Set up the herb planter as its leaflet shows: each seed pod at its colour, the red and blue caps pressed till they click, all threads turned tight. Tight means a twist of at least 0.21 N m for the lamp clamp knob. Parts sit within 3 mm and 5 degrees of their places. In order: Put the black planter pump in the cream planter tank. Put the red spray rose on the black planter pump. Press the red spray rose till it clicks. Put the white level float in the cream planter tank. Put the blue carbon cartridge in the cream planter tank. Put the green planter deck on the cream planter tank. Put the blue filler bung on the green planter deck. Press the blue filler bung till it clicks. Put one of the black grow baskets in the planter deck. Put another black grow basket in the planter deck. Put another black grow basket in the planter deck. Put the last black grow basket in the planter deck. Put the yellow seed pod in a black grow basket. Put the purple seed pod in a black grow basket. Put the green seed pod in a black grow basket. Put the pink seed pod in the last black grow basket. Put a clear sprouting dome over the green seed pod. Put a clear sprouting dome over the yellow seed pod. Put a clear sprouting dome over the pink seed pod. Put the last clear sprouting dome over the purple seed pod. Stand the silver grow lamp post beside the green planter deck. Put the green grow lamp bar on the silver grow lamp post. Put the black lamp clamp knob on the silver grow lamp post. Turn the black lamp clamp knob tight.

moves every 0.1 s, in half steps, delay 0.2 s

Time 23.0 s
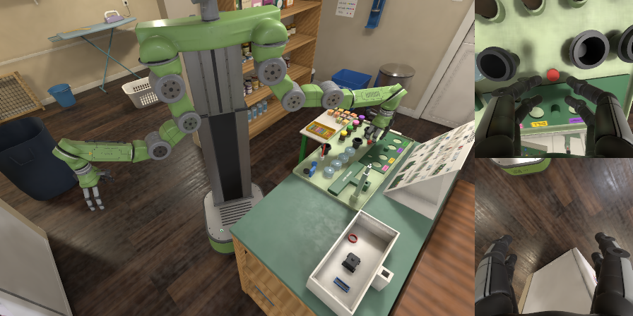C544 R338687402500600500511500401126t518426647i518574647m482574647r482426647e401652436 L666700482500600500585500553037t518526646i518474646m482473647r482527646e590628475

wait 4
L496498499
hold
L498498499
hold
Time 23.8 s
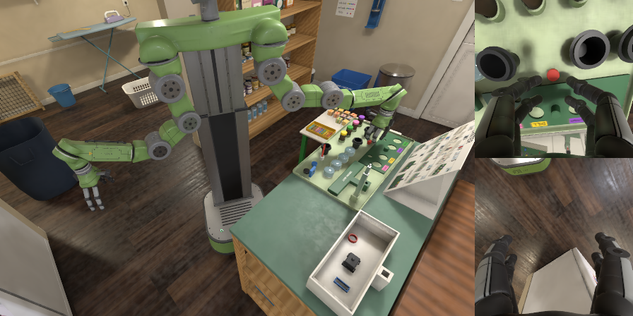C544 R338687402500600500511500401126t518426647i518574647m482574647r482426647e401652436 L665700482500600500585500553037t518526646i518474646m482473647r482527646e589629475

hold
L498506500
L498514499
L498520499
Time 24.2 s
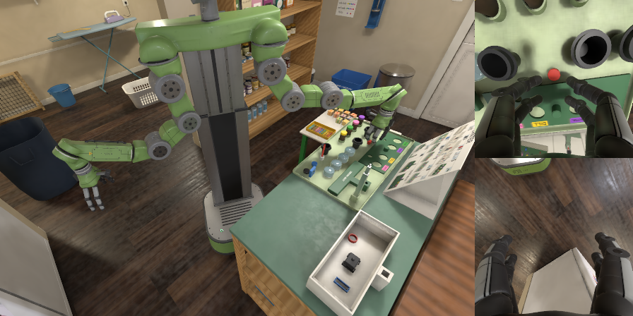C544 R338687402500600500511500401126t518426647i518574647m482574647r482426647e401652436 L665701481500600500585500553037t518526646i518474646m482473647r482527646e589629475

L498522500
L499522502
L500518502
L500510500
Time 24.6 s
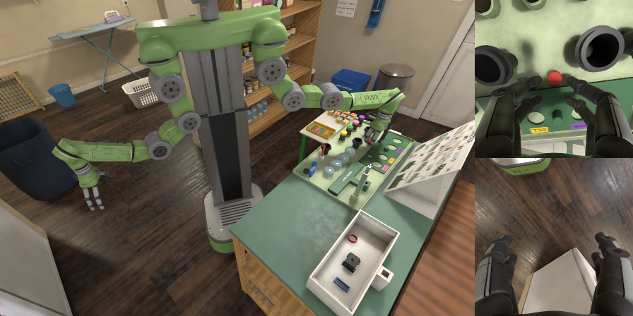C544 R338687402500600500511500401126t518426647i518574647m482574647r482426647e401652436 L665706481500600500585500553037t518526646i518474646m482473647r482527646e590630475

hold
hold
hold
hold
Lt500495500i500505500m500506500r500495500
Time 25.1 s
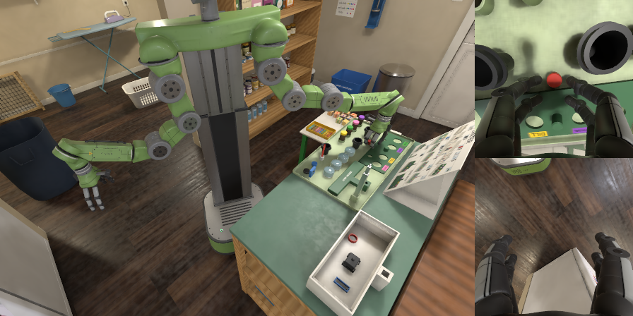C544 R338687402500600500511500401126t518426647i518574647m482574647r482426647e401652436 L665707481500600500585500553037t518526646i518474646m482473647r482527646e590631475

Lt500490500i500511500m500511500r500489500
Lt500489500i500511500m500511500r500489500
Lt500498500i500504499m500504499r500496499
Lt500493497i500511496m500511496r500490496
Lt500487494i500520491m500518492r500483492
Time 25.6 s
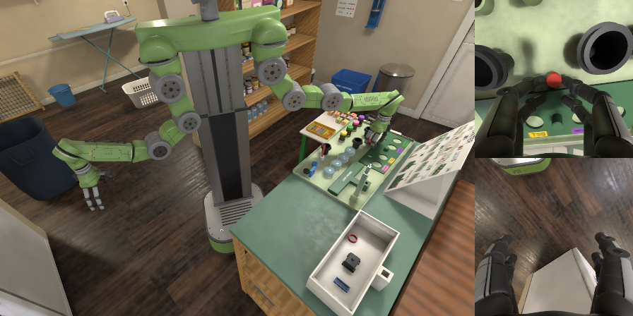C544 R338687402500600500511500401126t518426647i518574647m482574647r482426647e401652436 L666707481500600500585500553020t518518647i518481647m482483647r482517646e590631475

Lt500484494i500522491m500519491r500481492
Lt500484494i500522491m500513494
Lr500490496
hold
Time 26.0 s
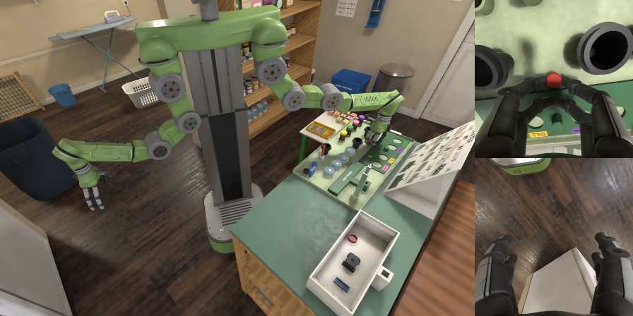C544 R338687402500600500511500401126t518426647i518574647m482574647r482426647e401652436 L665707481500600500585500553017t518517646i518483646m482495642r482506641e590631475

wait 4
L496476499
L492452494
L480434476
L467430456
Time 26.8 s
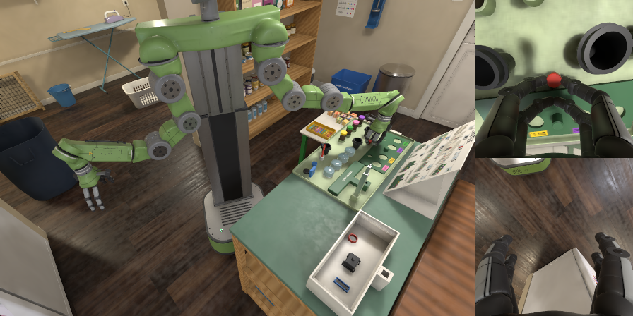C544 R338687402500600500511500401126t518426647i518574647m482574647r482426647e401652436 L665704481500600500585500553017t518516646i518483646m482495642r482506642e588630475

L458434444
L458444442
L464458453
L474474467
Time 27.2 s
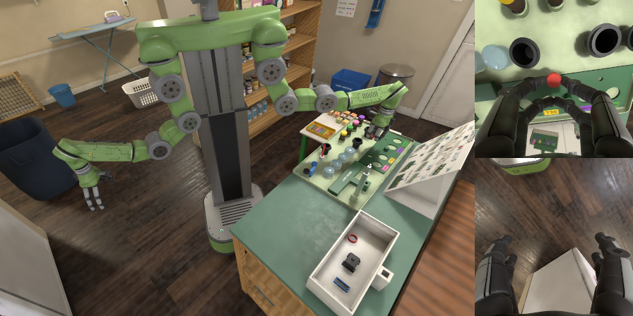C544 R338687402500600500511500401126t518426647i518574647m482574647r482426647e401652436 L658690471501600500585499553017t518516646i518483646m482495642r482506642e580630470

L488486482
hold
hold
L498500500
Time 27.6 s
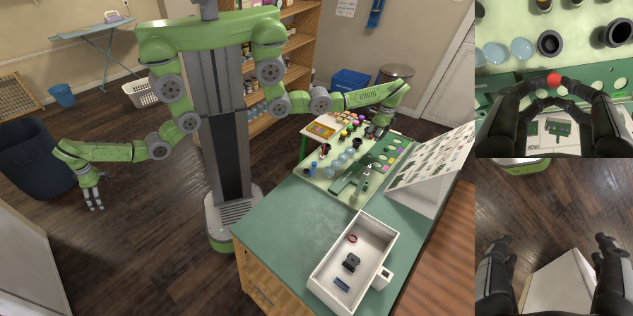C544 R338687402500600500511500401126t518426647i518574647m482574647r482426647e401652436 L654685465501600500585500553017t518516646i518483646m482495642r482506642e577630468

B501499500
B504494500
B509485500
B516474500
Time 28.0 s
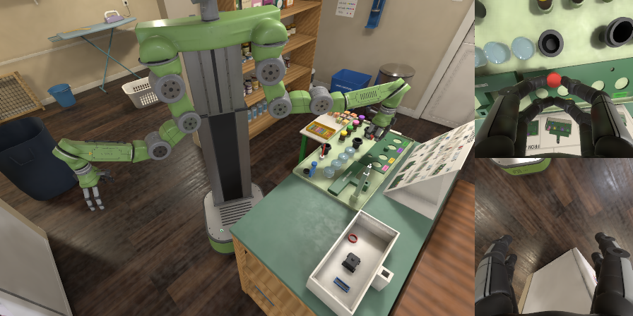C544 R338687402500600500511500401126t518426647i518574647m482574647r482426647e400652435 L654685465500600500585500553017t518516646i518483646m482495642r482506642e577630467

B522464500
B527455500
B531450500
B533447499
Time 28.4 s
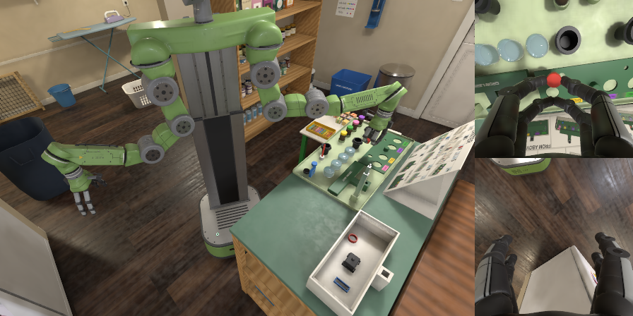C544 R325687390500600500511500401126t518426647i518574647m482574647r482426647e388652423 L641685453500600500585500553017t518516646i518483646m482495642r482506642e564630455

B533447499
B531449500
B529453500
B524460500
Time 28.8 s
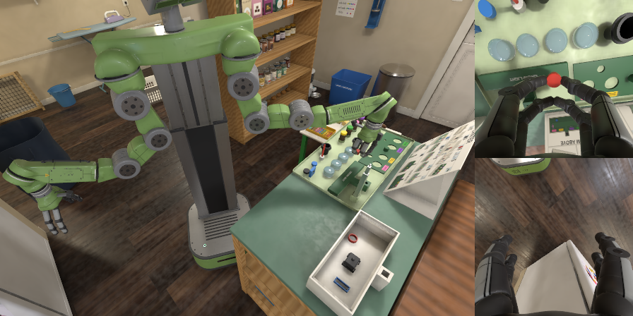C544 R307687373500600500511500401126t518426647i518574647m482574647r482426647e368652405 L623685435500600500585500553017t518516646i518483646m482495642r482506642e545630436

B519469500
B513479500
B507489500
hold
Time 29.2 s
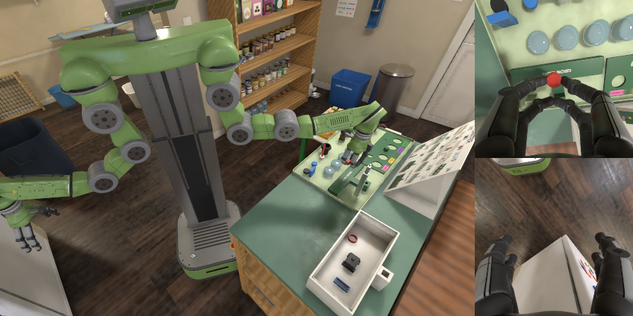C544 R293688360501600500511500401126t518426647i518574647m482574647r482426647e356651393 L609684422500600500585500553017t518516646i518483646m482495642r482506642e532630425

hold
hold
hold
hold
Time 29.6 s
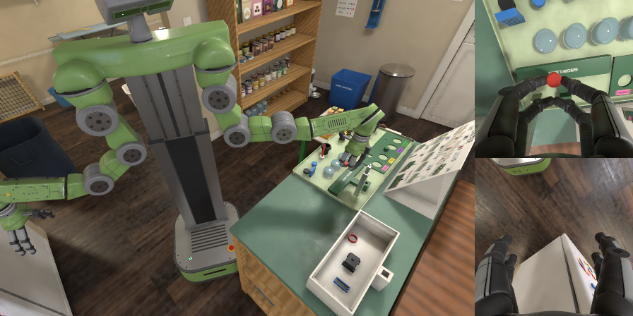C544 R293686360500600500511500401126t518426647i518574647m482574647r482426647e356651393 L609685422500600500585500553017t518516646i518483646m482495642r482506642e532630424

hold
hold
hold
L496478499
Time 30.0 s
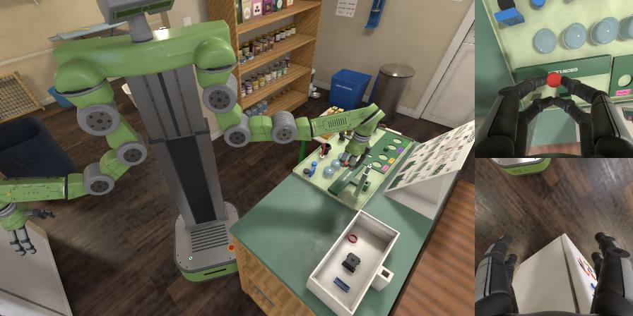C544 R292687359500600500511500401126t518426647i518574647m482574647r482426647e356652392 L608685421500600500585500553017t518516646i518483646m482495642r482506642e532630424

L483458490
L458462469
L434478448
L430490428
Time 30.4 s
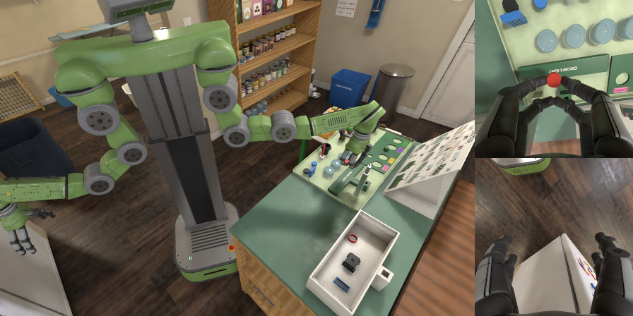C544 R293687359500600500511500401126t518426647i518574647m482574647r482426647e356652393 L604679418500600500585500553017t518516646i518483646m482495642r482506642e528628423

L437500414
L448508403
L462510398
L471508396
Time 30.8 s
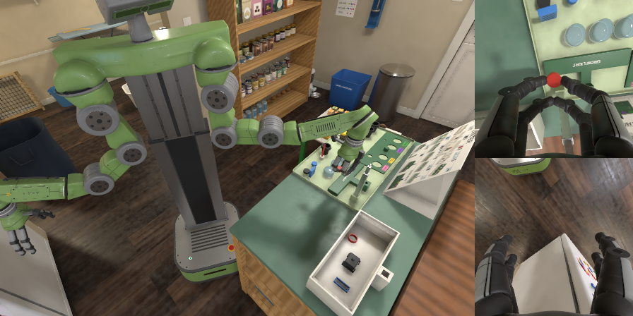C544 R292687359500600500511500401126t518426647i518574647m482574647r482426647e356652392 L592678403501600500585499553017t518516646i518483646m482495642r482506642e517632417

L477508394
L483506393
L489506392
L493506393e519492448
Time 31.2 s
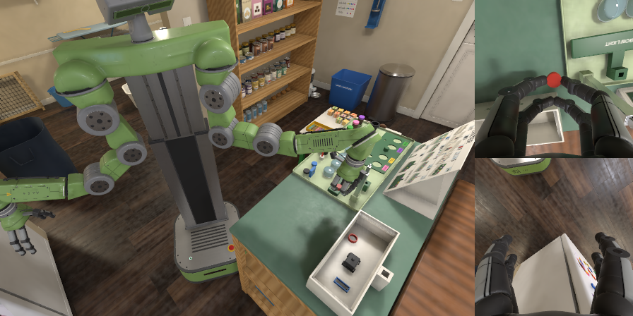C544 R292687359500600500511500401126t518426647i518574647m482574647r482426647e356652392 L586680380500600501585500553017t518516646i518483646m482495642r482506642e517633408

L495506392e520486446
L497504392
L498504394
L498508394
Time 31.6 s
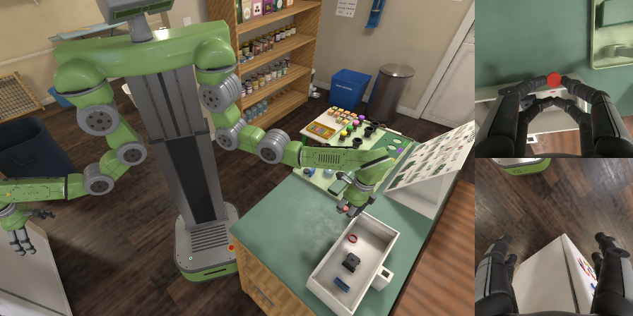C544 R292687359500600500511500401126t518426647i518574647m482574647r482426647e356652392 L585682356499600501585500553017t518516646i518483646m482495642r482506642e522631395

L498514396
L497526408
L497540427
L499544459
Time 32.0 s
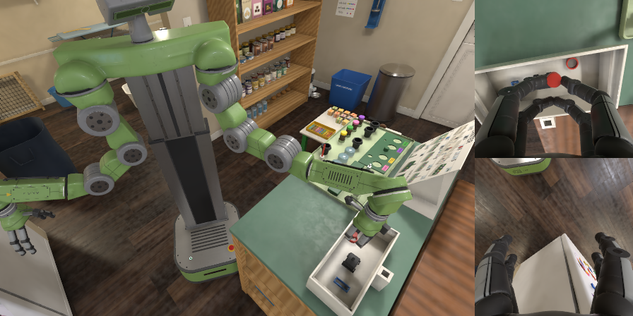C544 R292687359500600500511500401126t518426647i518574647m482574647r482426647e356652393 L584686330499600501585500553017t518516646i518483646m482495642r482506642e527626381

L501536487
L502520500
hold
hold
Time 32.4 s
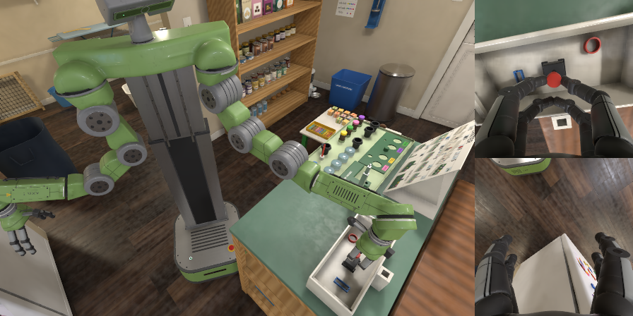C544 R292687359500600500511500401126t518426647i518574647m482574647r482426647e356652393 L584693325499600501585500553017t518516646i518483646m482495642r482506642e529627378

hold
hold
hold
hold
hold
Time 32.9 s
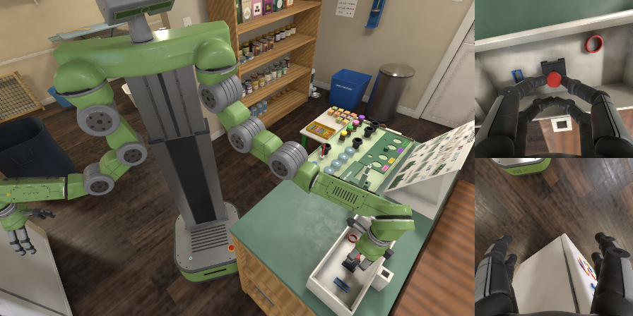C544 R292687359500600500511500401126t518426647i518574647m482574647r482426647e356652393 L584693325500600500585500553017t518516646i518483646m482495642r482506642e528628378

hold
L499498504
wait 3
L500508502
L500518500
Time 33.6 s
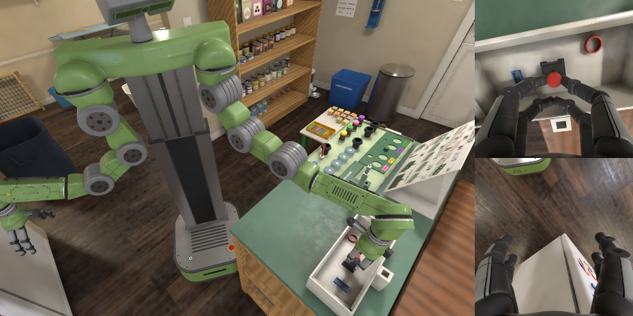C544 R292687359500600500511500401126t518426647i518574647m482574647r482426647e356652393 L584693325500600500585500553017t518516646i518483646m482495642r482506642e528628378

L500518500
L498514500
L499510502
hold
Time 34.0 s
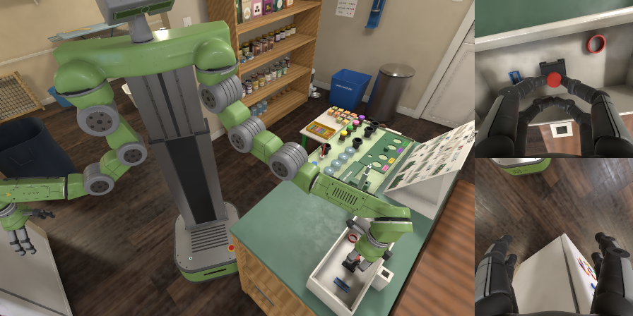C544 R292687359500600500511500401126t518426647i518574647m482574647r482426647e356652393 L584697325500600500585500553017t518516646i518483646m482495642r482506642e529629378

hold
hold
L500504502
L499510502
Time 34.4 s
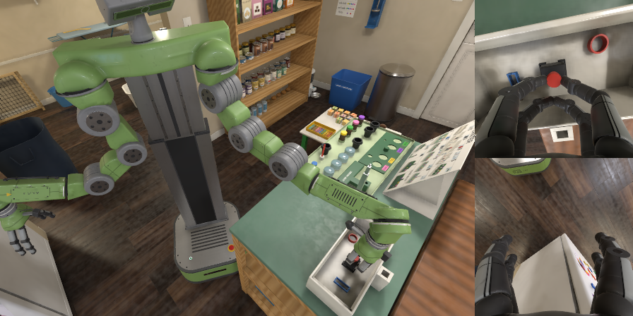C544 R292687359500600500511500401126t518426647i518574647m482574647r482426647e356652393 L584698325500600500585500553017t518516646i518483646m482495642r482506642e529629378

hold
hold
Lt500488495i500516494m500508497r500493497
L500498502t500496498i500506498m500503499r500497499
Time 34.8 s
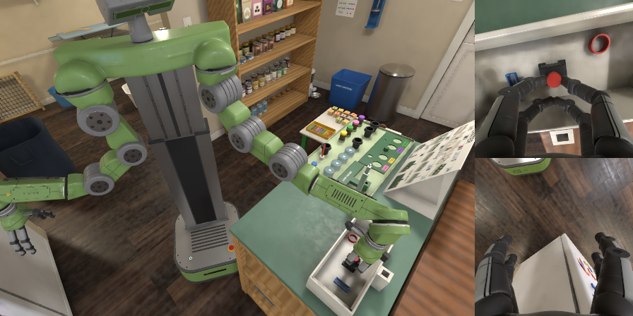C544 R292687359500600500511500401126t518426647i518574647m482574647r482426647e356652393 L584699325500600500585500553017t518516646i518483646m482495642r482506642e529629378

Lt500501500i500499500m500499500r500501500
Lt500501500i500499500r500501500
Lt500502500i500499500m500498500r500502500
Lt500502500i500498500m500498500r500502500
Lt500505500i500495500m500492501r500508501
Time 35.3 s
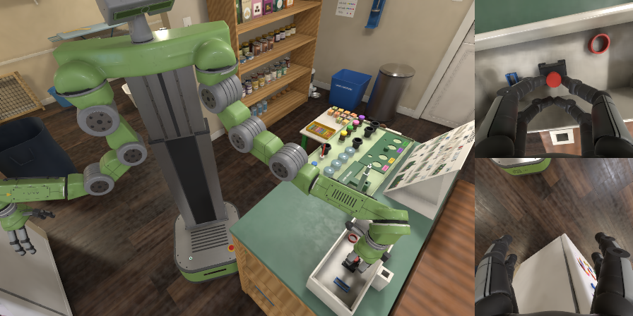C544 R292687359500600500511500401126t518426647i518574647m482574647r482426647e356652393 L584699325500600500585500553022t518519646i518480646m482492643r482508642e529629378

Li500495500m500488503r500511503
Li500497500m500488503r500511503
Lm500491502r500508502
L499496502t500498501i500503500m500500502r500501502
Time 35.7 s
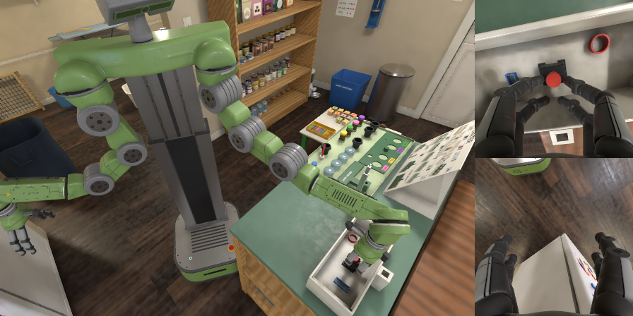C544 R292687359500600500511500401126t518426647i518574647m482574647r482426647e356652393 L585699325500600500585500553031t518523646i518476646m482481645r482519645e529629378

L497482503t500496500i500505500r500498501
L497468503t500496500r500497501
L497474503t500495500i500505500m500505500r500496500
Lt500496500i500505500m500506499r500496500
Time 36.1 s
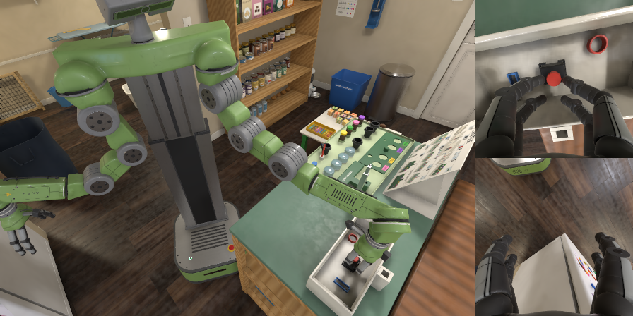C544 R292687359500600500511500401126t518426647i518574647m482574647r482426647e356652393 L584696325500600500585500553024t518520646i518480646m482481647r482519646e528629378

Lt500496500i500505500m500506500r500495500
Lt500495500i500505500m500505500r500495500
L500498502i500505500m500505500r500495500
Lt500496500i500505500m500505500r500495500
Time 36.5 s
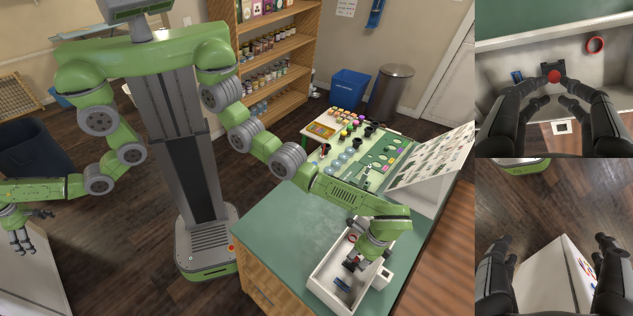C544 R292687359500600500511500401126t518426647i518574647m482574647r482426647e356652393 L584695325500600500585500553013t518514646i518485646m482488647r482514647e528629378

Lt500496500i500505500m500505500r500495500
Lt500496500i500505500m500505500r500495500
L499500502t500496500i500505500m500504500r500495500
L499508502t500496500i500505500r500496500
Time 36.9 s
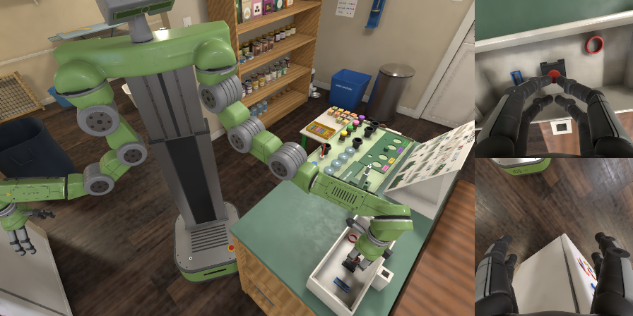C544 R292687359500600500511500401126t518426647i518574647m482574647r482426647e356652393 L584694325500600500585500553001t518508646i518492647m482493647r482508647e528628378

L500516500t500497499i500505498m500506497r500494497
L500518500t500486493i500520489m500523488r500478488
L499522502t500475484i500535475m500538473r500463474
L499522502t500468477i500543464m500545461r500455462
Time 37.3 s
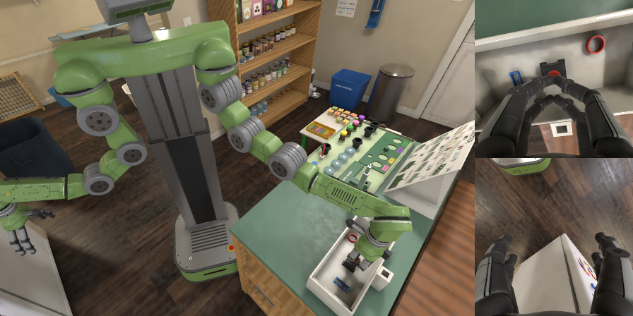C544 R292687359501600500511500401126t518426647i518574647m482574647r482426647e356652393 L584696325501600500585500553000t519505645i518495645m482495647r482506646e529629378

Lt500469478m500544462
L497518503t500470479i500542466r500456463
hold
L497514503t500471480i500542467m500543463r500457464
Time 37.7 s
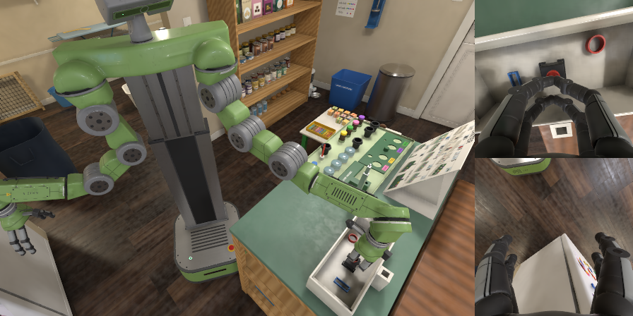C544 R292687359500600500511500401126t518426647i518574647m482574647r482426647e356652392 L584696325501600500585499553000t519504645i518495645m482496646r482505646e529628378

L497496503t500480487i500531478m500533475r500467476
L496472507t500499497i500507495m500508493r500492493
L499446529t500513502i500488501m500488500r500512500
L498434560498498500500t500513502i500485502m500486501r500514501
Re500502500 L494448588498496500500e480506556
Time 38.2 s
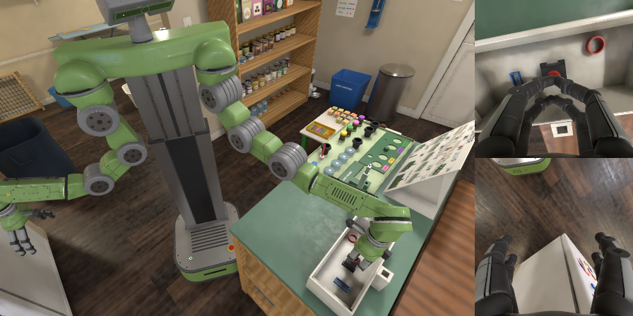C544 R292687359500600500511500401126t518426647i518574647m482574647r482426647e356652393 L584693326500600500585500553000t519507644i518495644m482495645r482506645e527629380

L496468604500496500500
L495482610502496501500
L495490610503496503500
L499490609502496501500
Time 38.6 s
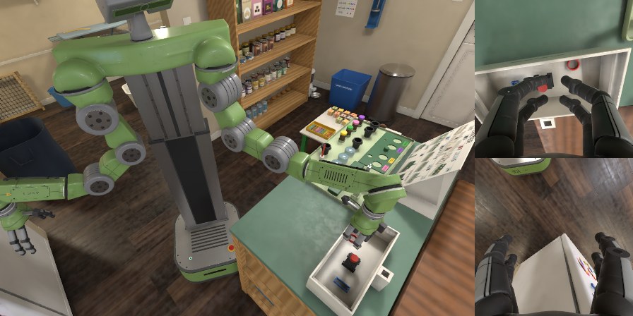C544 R292687359500600500511500401126t518426647i518574647m482574647r482426647e356652393 L583683348501600499583500555021t519519647i518481646m482482647r482519646e521632394

L500490611502496501500
L500488611502496501500
L501488611502496501500
L506490612502496501500
